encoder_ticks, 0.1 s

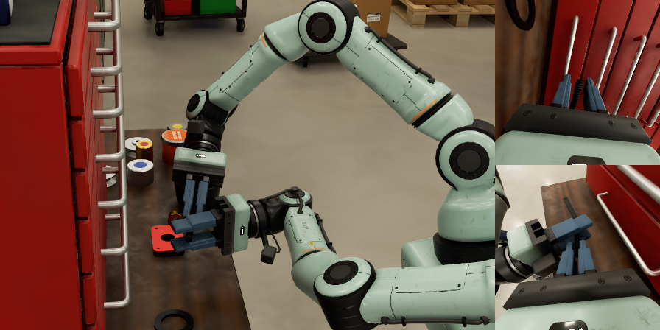R joints 28 34 -7 87 47 73 35, 391 -279 119, 20 81 -55, 98 -18 11, 11. L joints -18 114 72 68 158 108 7, 419 -229 110, 97 25 -2, 1 5 100, 27. Torso joints 278. Camera 509 815 794, -17 -87 -46, -98 17 5
2364,2437,1968,3039,2579,2877,2447,11,1846,3342,2873,2822,3842,3278,2124,27,278

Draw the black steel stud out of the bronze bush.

2364,2436,1969,3039,2579,2878,2447,0,1711,3381,2965,2588,3828,3290,2150,27,277
